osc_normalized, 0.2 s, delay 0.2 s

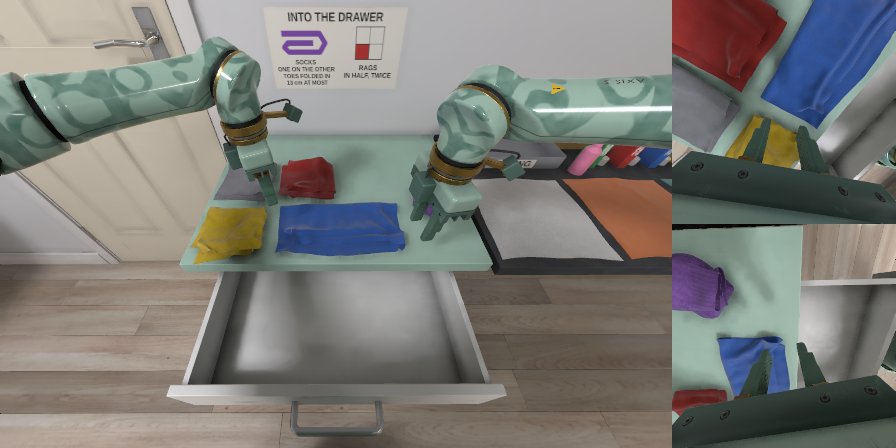R 528 -155 848, 3 6 -100, -98 -21 -5, 36. L 609 132 854, -1 -7 -100, -93 -37 4, 36. Base. Head 0 49. Camera 228 0 1192, 66 0 -75, 0 -100 0

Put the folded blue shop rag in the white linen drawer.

[-0.001, 0.047, -0.003, -0.023, -0.009, 0.203, 0.35, 0.029, -0.037, -0.009, 0.007, 0.034, 0.192, 0.34, 0.000, 0.000, 0.000, 0.000, 0.000]
